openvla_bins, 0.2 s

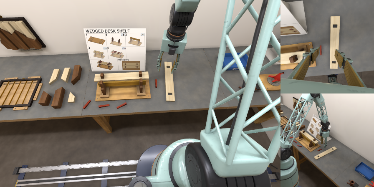R 169 -165 840, -2 51 86, 98 18 -9, 73. Base. Camera 780, 0 -51 -86

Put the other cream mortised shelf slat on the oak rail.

152 136 148 129 120 112 106 128 128 128
